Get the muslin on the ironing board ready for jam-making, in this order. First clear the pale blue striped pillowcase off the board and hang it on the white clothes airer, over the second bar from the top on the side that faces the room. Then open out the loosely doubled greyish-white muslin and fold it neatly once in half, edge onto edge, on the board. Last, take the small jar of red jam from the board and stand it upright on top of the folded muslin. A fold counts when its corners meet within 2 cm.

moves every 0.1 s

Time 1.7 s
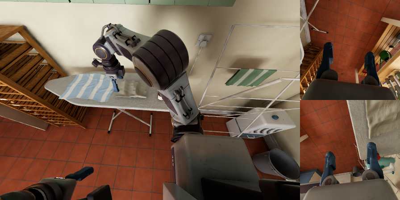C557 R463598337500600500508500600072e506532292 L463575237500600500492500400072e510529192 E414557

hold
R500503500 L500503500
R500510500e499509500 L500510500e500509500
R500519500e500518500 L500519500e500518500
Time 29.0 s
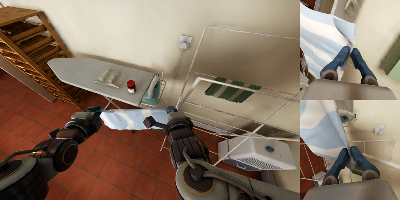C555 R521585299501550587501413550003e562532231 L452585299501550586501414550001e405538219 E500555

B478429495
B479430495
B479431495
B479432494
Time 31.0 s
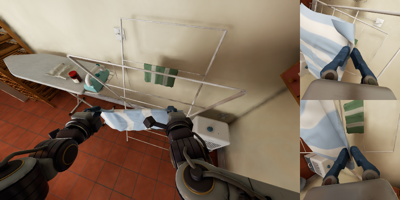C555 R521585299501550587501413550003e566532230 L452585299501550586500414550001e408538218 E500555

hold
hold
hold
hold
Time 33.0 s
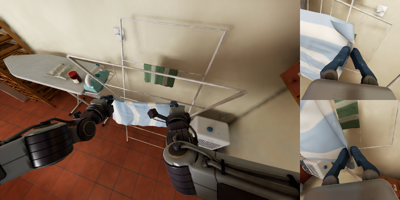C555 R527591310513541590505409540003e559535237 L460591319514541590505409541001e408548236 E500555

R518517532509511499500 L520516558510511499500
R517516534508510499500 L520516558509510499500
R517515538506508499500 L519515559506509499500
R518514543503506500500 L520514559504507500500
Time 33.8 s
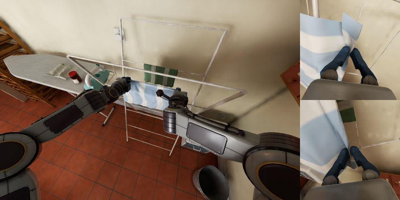C555 R540601338528537589511407535003e554549253 L473601359528537589512407535001e428563260 E500555

R511525535485499505500 L511526535485500504500
R508528526484499505500 L509529526484500505500
R505522516488499504500 L506522514488500504500
hold
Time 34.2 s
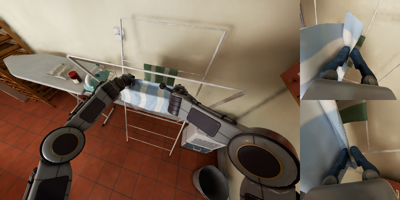C555 R543610348526552581516415550003e555556258 L476610369526553581516415550001e445574267 E500555

R500505502
hold
hold
hold
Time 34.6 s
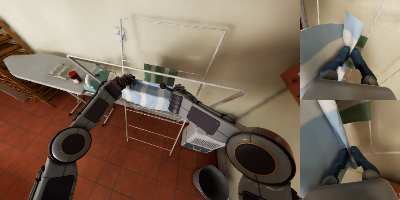C555 R543611349525554580516416552003e555557258 L477611369525554580517416552001e446575267 E500555

hold
hold
hold
hold
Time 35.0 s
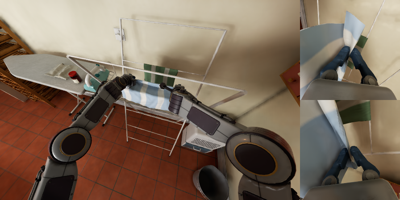C555 R543611349525554580516416552003e555557258 L477611369525554580517416552001e446575267 E500555

hold
hold
hold
hold
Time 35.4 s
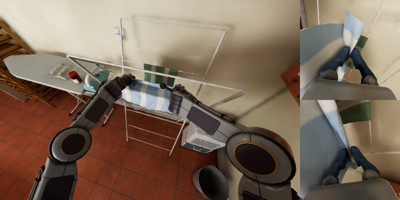C555 R543611349525554580516416552003e555557258 L477611369525554580517416552001e446575267 E500555

hold
hold
hold
hold
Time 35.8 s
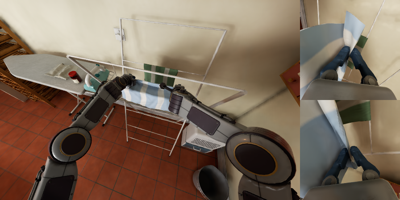C555 R543611349525554580516416552003e555557258 L477611369525554580517416552001e446575267 E500555

hold
hold
hold
hold
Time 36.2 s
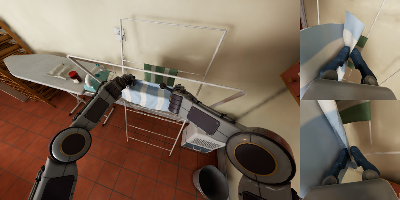C555 R543611349525554580516416552003e555557258 L477611369525554580517416552001e446575267 E500555

hold
hold
hold
hold
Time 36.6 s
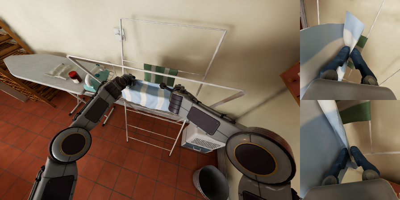C555 R543611349525554580516416552003e555557258 L477611369525554580517416552001e446575267 E500555

hold
hold
hold
hold
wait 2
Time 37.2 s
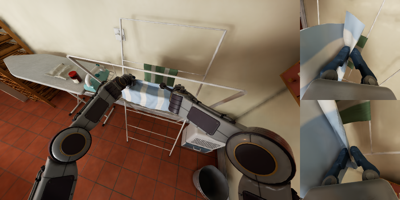C555 R543611349525554580516416552003e555557258 L477611369525554580517416552001e446575267 E500555

R500500500500500500538 L500500500500500500538
hold
hold
hold
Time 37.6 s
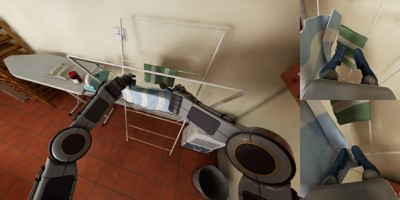C555 R543611349525554580516416552012e555557258 L477611369525554580517416552020e446575267 E500555

hold
hold
hold
hold
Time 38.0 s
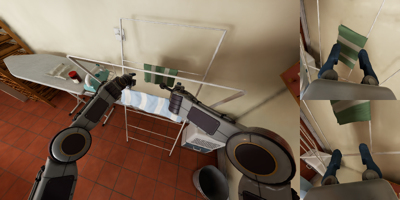C555 R543611349525554580516416552041e555557258 L477611369525554580517416552040e446575267 E500555

hold
hold
R499495496502500499500 L499495497502499499500
R496485487506500498500e504489493 L496485488506499498500
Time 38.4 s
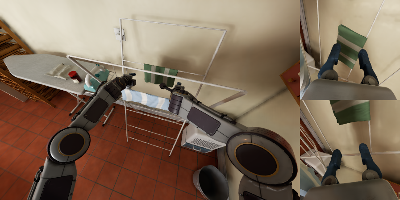C555 R543610348525553581516415551041e555556258 L477610369525553581516415551040e446574267 E500555

R493477477509500497500 L492477477510500497500
R490474468511500497500 L490474467511500497500
R488476460511500497500 L488476458511501496500e447470475
R485481452510500497500 L487481451509501497500e447475471
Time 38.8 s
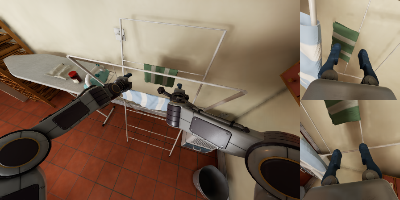C555 R539602337527542587513409540041e556549253 L473602358527542587512409540040e431563261 E500555

R484486446 L485486444506500498500e449479468
R486491443503499498500 L485491439503499499500
R492495444499497499500 L487496435499497499500
R498500447494495500500 L491500433494495500500
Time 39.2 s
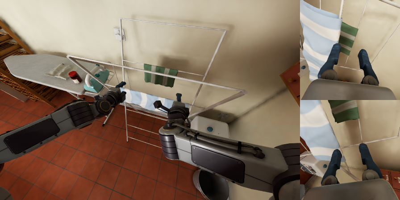C555 R535599318525539589510408537041e554541245 L468599337526538589510408537040e415556250 E500555

R506503451489493501500 L496503432488493501500
R513505456484491502500 L500506432483491502500
R517507458481489502500 L501508432480489503500
R519508459479488503500 L502509431479487504500e520470478
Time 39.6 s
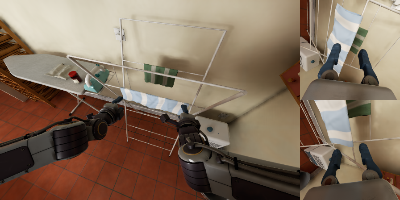C555 R539601303515554583507416554041e566536237 L468601313517555582507416554040e413547240 E500555

R518509459478488503500e567509477 L501509430479486504500e523472478
R519509459478488503500e568520481 L501509430478486504500e522474478
R516507465481489503500e556521484 L500507441481488504500e517481484
R510505478e535515489 L499505463
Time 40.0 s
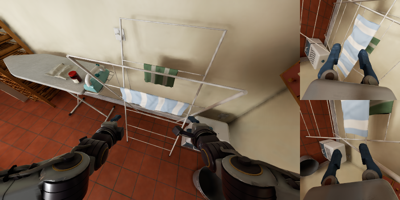C555 R545603290502572569502431572041e588540229 L468603291503572570502430572040e420538233 E500555

Re515507495 L499502483
R501501497 L499501495497498501500
hold
hold
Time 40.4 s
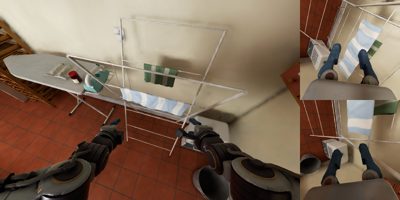C555 R545603288501574567501433574041e592542228 L468603289501574567501433574040e421537232 E500555

hold
hold
hold
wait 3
B501503500
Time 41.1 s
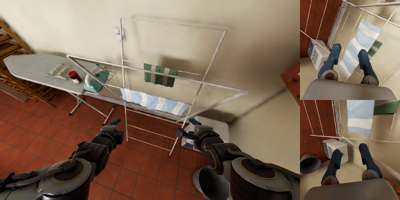C555 R545603288501574567501433574041e592542228 L468603289501574567501433574040e421537232 E500555

B502507500
B503513500
B505518500
B506524500
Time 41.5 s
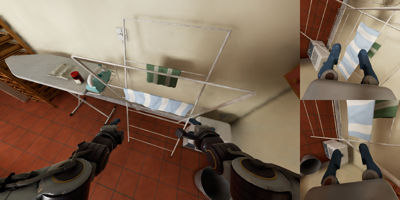C555 R545603288501574567501433574041e593542228 L468603289501574567501433574040e422537231 E500555

B507529500
B509534500
B510539501
B511543501
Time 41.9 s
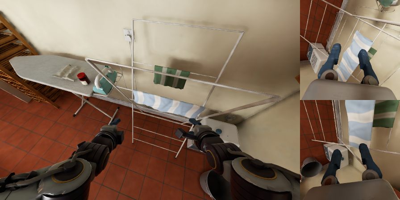C555 R545603288501574567501433574041e594542227 L468603289501574567501433574040e423537231 E500555

B512548500
B514552500
B515555500
B515558501
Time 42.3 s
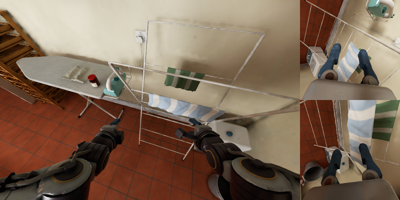C555 R545603288501574567501433574041e595542227 L468603289501574567501433574040e424537231 E500555

B516562501
B517565500
B517566500
B518568501
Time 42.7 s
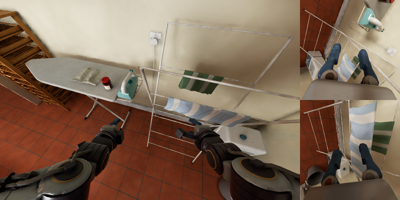C555 R545603288501574567501433574041e595542227 L468603289501574567501433574040e425537231 E500555

B518570501
B518571500
B518571500
B519571501
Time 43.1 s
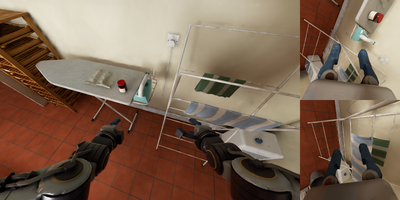C555 R545603288501574567501433574041e596542227 L468603289501574567501433574040e425537231 E500555

B519571501
B518570500
B518569500
B518568501
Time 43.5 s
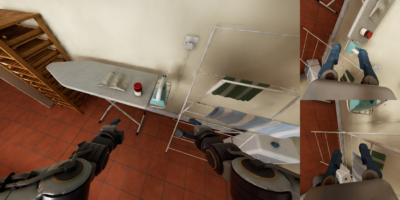C555 R545603288501574567501433574041e595542227 L468603289501574567501433574040e425537231 E500555

B517566501
B516563500
B516560500
B515557500
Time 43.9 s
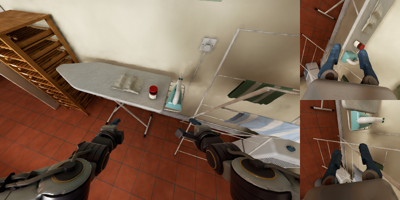C555 R545603288501574567501433574041e595542227 L468603289501574567501433574040e424537231 E500555

B514554501
B513550501
B512546500
B511541500
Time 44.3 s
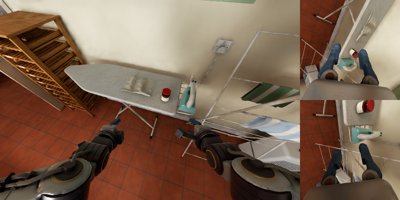C555 R545603288501574567501433574041e594542227 L468603289501574567501433574040e423537231 E500555

B509536500
B508532500
B507527500
B506521500
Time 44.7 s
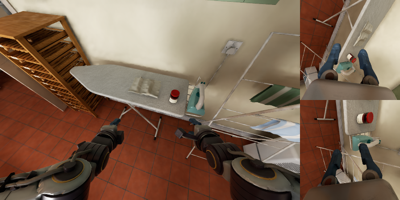C555 R545603288501574567501433574041e593542228 L468603289501574567501433574040e422537231 E500555

B504516500
B502510500
B501505500
B504501500
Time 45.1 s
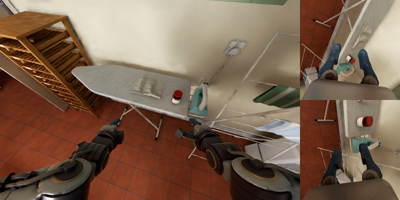C555 R545603288501574567501433574041e592542228 L468603289501574567501433574040e421537232 E500555

B511501501
B521501501
B531502500
B540503500
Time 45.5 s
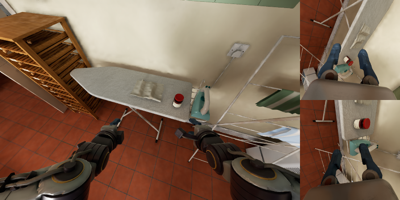C555 R545603288501574567501433574041e592542226 L468603289501574567501433574040e421537230 E500555

B548504500
B555504500
B561504500
B564504500
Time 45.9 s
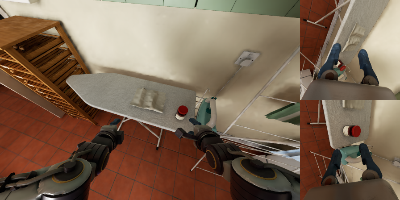C555 R545603288501574567501433574041e592542224 L468603289501574567501433574040e421537228 E500555

B567505500
B568505501
B567505501
B565504500
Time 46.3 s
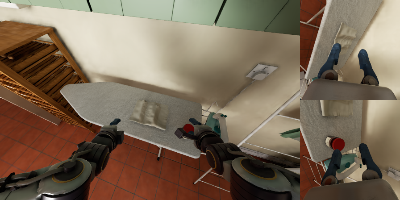C555 R545603288501574567501433574041e592542224 L468603289501574567501433574040e421537228 E500555

B562504500
B557504500
B550504500
B543503500
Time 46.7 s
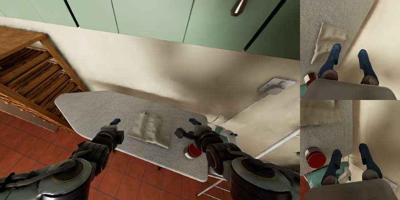C555 R545603288501574567501433574041e592542226 L468603289501574567501433574040e421537229 E500555

B535502501
B526502501
B516501500
hold
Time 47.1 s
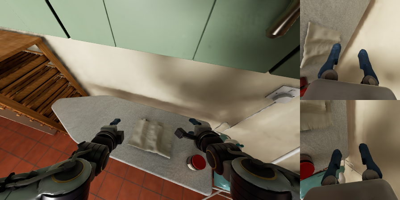C555 R545603288501574567501433574041e592542228 L468603289501574567501433574040e421537231 E500555

hold
hold
hold
hold
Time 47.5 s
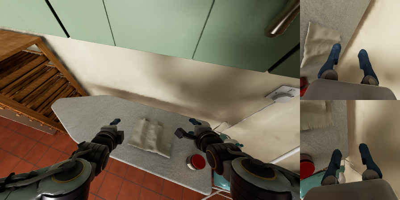C555 R545603288501574567501433574041e592542228 L468603289501574567501433574040e421537232 E500555

R496521502490505502495 L506521513490505502496
R491541505480509504491 L512541525480509504491
R488557508472513505500 L516557535473513505500
R487561507470514505490 L517561538470514505487
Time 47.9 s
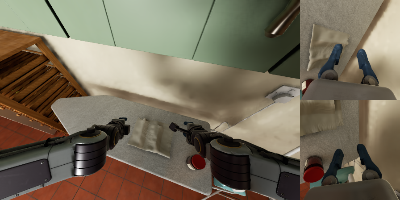C555 R543617290504587548512451587030e586543236 L472617297502588548511452587029e425542241 E500555

R486562506469514506500 L517562538470515505500
R486561506470514506495e475533545 L517562538470515505496
R486560506471514506500e476538542 L516561536471514505500
R487559505473512505500e477541538 L515559533473513504500
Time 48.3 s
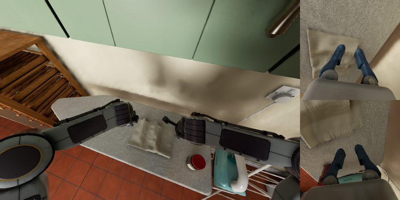C555 R538638292503599515530485594023e577553252 L477638310501599514528487595022e441555258 E500555

R491554504480509504500 L512554524481510502500
R495548502488505503500 L508547514489507501500
R497537500 L504537506
R499526500 L502526502
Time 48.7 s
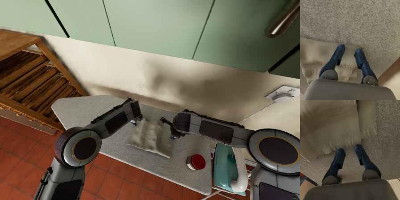C555 R536653293500600500535500594023e572565260 L480653314500600499536501593022e455571265 E500555

R500514500 L501515501
hold
L500502500
hold
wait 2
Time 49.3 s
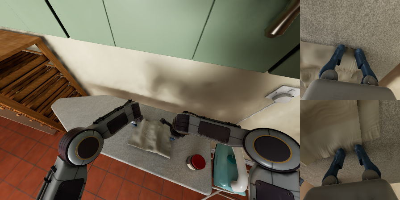C555 R536655293500600500535500593022e572567261 L480655315500600500536500593022e455573266 E500555

hold
R500500500500500500490 L500501500500500500490
R500500500500500500490 L500501500500500500490
R500500500500500500490 L500501500500500500490
R500500500500500500492
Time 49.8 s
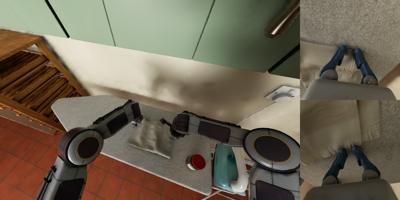C555 R536655293500600500536500593012e572567261 L480655315500600500536500593012e455574266 E500555

R500500500500500500494 L500501500500500500492
R500500500500500500494 L500500500500500500494
hold
R500500500500500500495 L500500500500500500495
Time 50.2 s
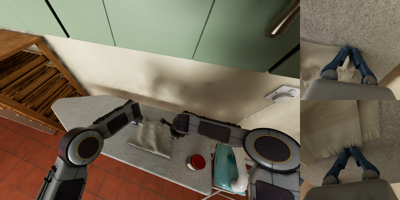C555 R536655293500600500536500593000e572567261 L480655315500600500536500593002e455574266 E500555

hold
hold
hold
hold
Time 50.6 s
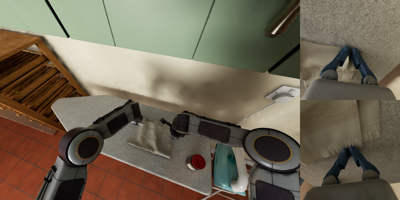C555 R536655293500600500536500593000e572567261 L480655315500600500536500593001e455574266 E500555

hold
hold
R499494498 L499493498
R498482494 L498482494
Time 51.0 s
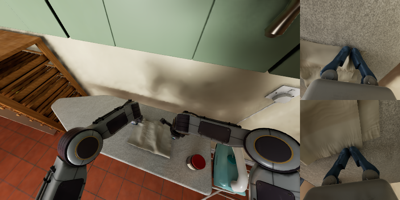C555 R536654293500600500535500593000e572566261 L480654314500600500536500593001e455573266 E500555

R496471490 L497471490
R496466488 L496465488
R497471490 L497470489
R498482494
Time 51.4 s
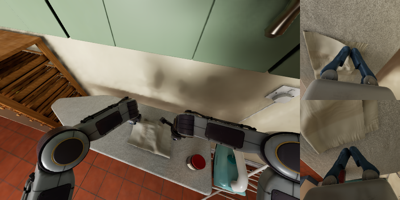C555 R535644289500600501535500593000e573560258 L479644311500600501536499593001e451564263 E500555

L499492497
R500498499 Le498502501
hold
hold
